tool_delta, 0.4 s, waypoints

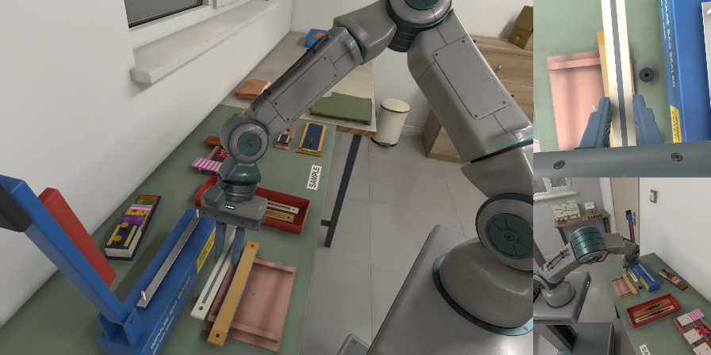R -40 474 390, -9 94 -33, -96 0 27, 22. Base. Camera 609, 4 59 80, 100 -7 0

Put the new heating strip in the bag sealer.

R492591498501500498495
